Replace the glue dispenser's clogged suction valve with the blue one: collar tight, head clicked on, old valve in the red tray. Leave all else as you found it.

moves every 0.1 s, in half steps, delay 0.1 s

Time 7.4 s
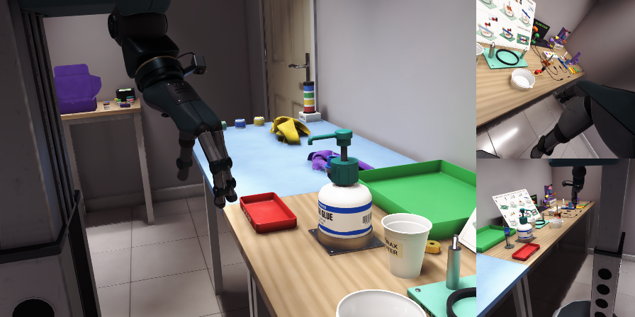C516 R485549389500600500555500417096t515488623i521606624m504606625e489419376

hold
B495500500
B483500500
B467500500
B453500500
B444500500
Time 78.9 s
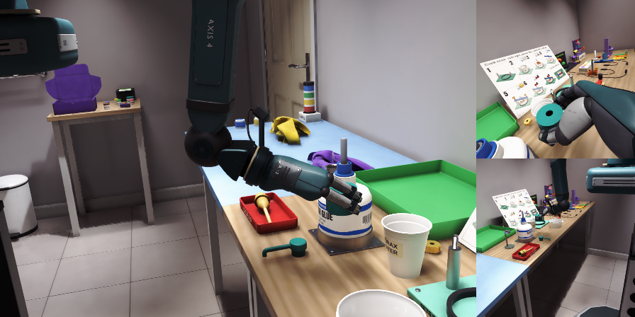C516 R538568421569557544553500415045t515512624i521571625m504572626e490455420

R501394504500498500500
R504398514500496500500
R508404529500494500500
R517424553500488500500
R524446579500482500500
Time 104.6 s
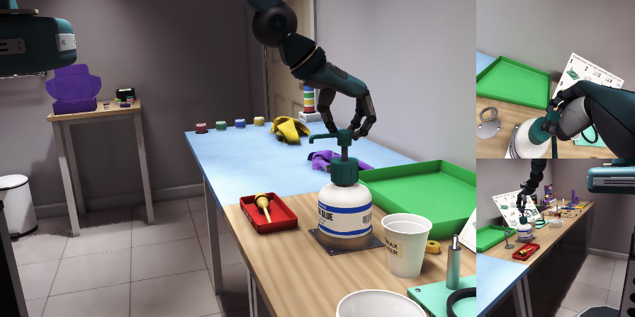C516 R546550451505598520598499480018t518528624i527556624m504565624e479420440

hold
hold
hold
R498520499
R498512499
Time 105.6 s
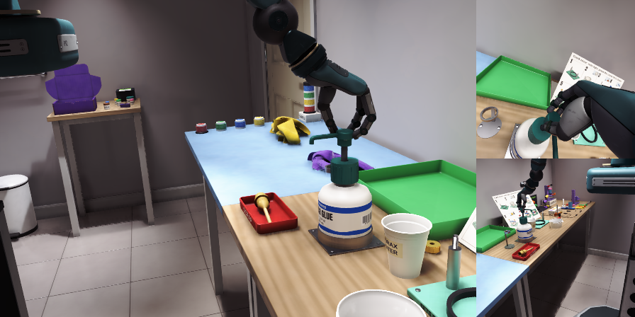C516 R546549451504598520598500480019t515528624i525557624m503566625e477419440

R500494500t504529489i496483493m502487495
Rt506532487i498480491m502486494
hold
hold
Rt500527488i502481491m501485494
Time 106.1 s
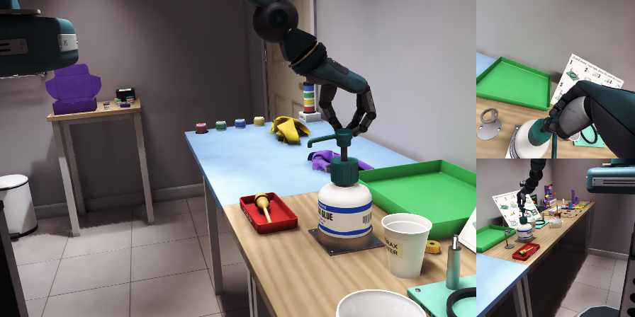C516 R547548452505598520598499480000t521542620i517551622m504561624e477418440

Rt498518492i503484493m500490497
hold
R493502498t496512495i500488495m500495498
R493502498t495491502i502504500m500509501
R493500496t494469505i502525502m500523501
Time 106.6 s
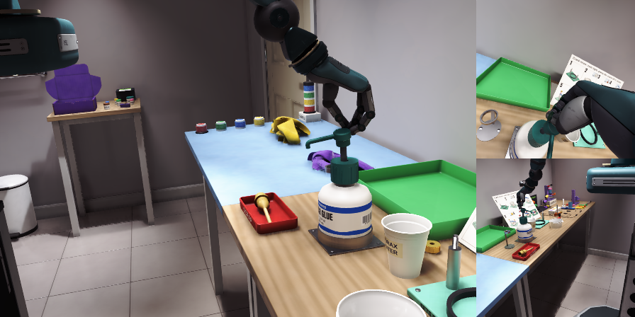C516 R547548452504598520598499481000t522545619i519553624m504558624e477418440

Rt493463505i502531502m500521502
R493486496t492460503m500519500
R498462499t495475500m500510500
R493444498503506497500t499493500
R481442493509512494500t501503500m500502500
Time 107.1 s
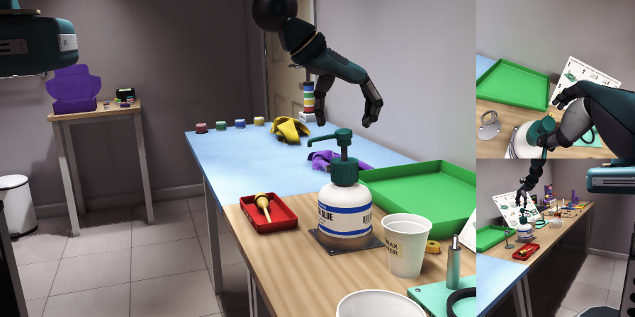C516 R546543451504598520598500480067t514503624i521585626m504585625e475415440

R474452488514520490500t501506500
R469464486518524489500
R467472486520524488500
R467474486521524486500
R467474486521524486500
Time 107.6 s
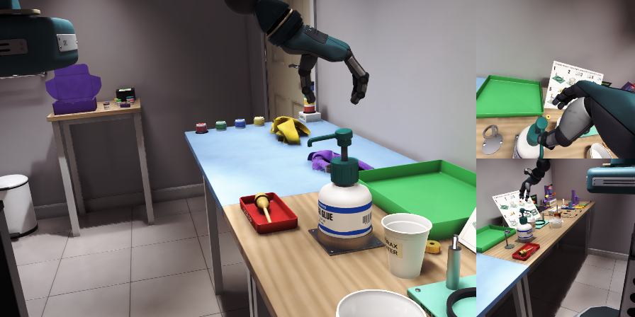C516 R539532448518593532592495462063t515508624i521585626m504586625e467406438

R469478486521522486500
R476484490514516492500
R489492497507506496500
R498498501
R502500501500500500500
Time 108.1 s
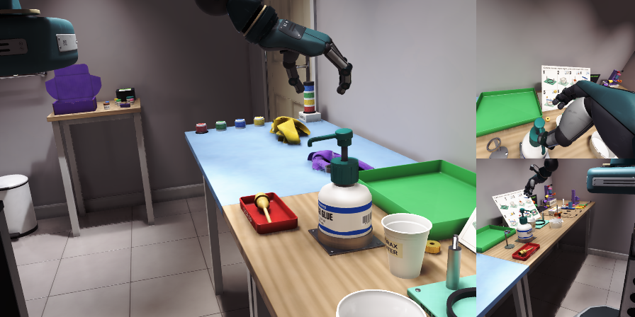C516 R534527446531587540586493450063t515508624i521585626m504586625e464402437

hold
R500500500
hold
hold
hold
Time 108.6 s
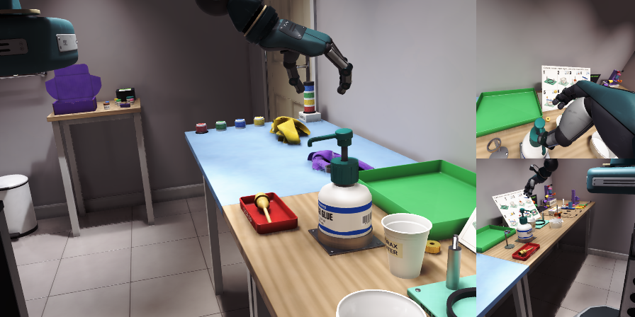C516 R534527446530587540586493450063t515508624i521585626m504586625e464402437

hold
hold
hold
hold
hold
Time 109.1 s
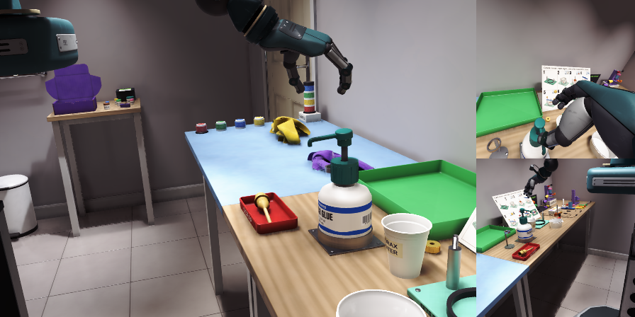C516 R534527446530587540586493450063t515508624i521585626m504586625e464402437

done
